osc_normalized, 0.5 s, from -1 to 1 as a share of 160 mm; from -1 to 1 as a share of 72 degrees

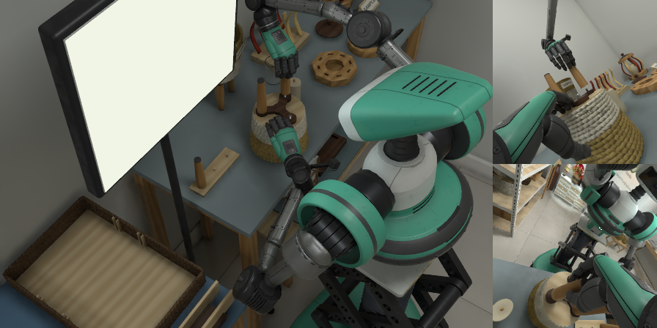R 523 -177 262, -1 0 -100, -98 18 1, 15, tips 15 32 124, 21 62 125, 4 63 126, -12 56 122, -27 59 109. L 441 -78 115, 64 -42 -65, -59 28 -76, 78, tips 15 0 124, 21 -93 125, 4 -94 125, -12 -94 121, -28 -95 107. Base. Camera -351 832 1506, 45 -43 -78, -72 -69 -4

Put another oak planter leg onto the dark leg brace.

[0.023, -0.002, -0.010, 0.009, 0.006, -0.114, 0.99, 0.000, 0.000, 0.000, 0.000, 0.000, 0.000, 0.000, 0.000, 0.000, 0.000, 0.000, 0.000, 0.000, 0.000, 0.000, 0.000, 0.000, 0.000, 0.000, 0.000, 0.000, -0.31, 0.000, 0.000, 0.000, 0.000, 0.000, 0.000, 0.000, 0.000, 0.000, 0.000, 0.000, 0.000, 0.000, 0.000, 0.000, 0.000, 0.000, 0.000]
